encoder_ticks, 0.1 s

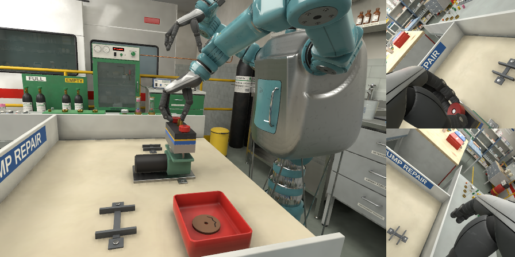R joints 128 21 -82 106 -96 97 -96, 465 -33 368, 0 0 -100, 100 0 0, 96, tips 15 -12 123, 21 106 124, 4 106 125. L joints 120 48 -117 125 56 -64 83, 496 173 152, 0 0 -100, -100 10 0, 17, tips 19 -30 124, 23 -63 125, 5 -62 124. Torso joints 263. Base. Camera 535 834 284, -13 -96 -24, -99 12 6
3507,2283,1114,3250,956,3150,957,96,15,-12,123,21,106,124,4,106,125,3413,2589,720,3474,2690,1323,2992,17,19,-30,124,23,-63,125,5,-62,124,263,0,0,2048

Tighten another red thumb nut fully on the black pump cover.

3506,2283,1113,3250,955,3149,957,96,15,-12,123,21,106,124,4,106,125,3422,2629,701,3456,2731,1444,2800,2,14,-62,109,21,-46,119,5,-47,117,264,0,0,2048
